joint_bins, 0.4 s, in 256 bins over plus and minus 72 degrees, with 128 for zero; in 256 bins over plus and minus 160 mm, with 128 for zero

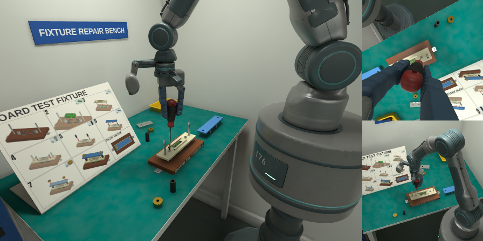R joints 29 25 120 1 35 64, 431 -216 202, 0 1 -100, 100 -6 0, 30. Torso joints 258. Base. Camera 589 408 483, -29 -85 -43, -95 32 0

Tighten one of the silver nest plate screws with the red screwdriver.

129 128 128 128 127 210 60 128 128 128 128
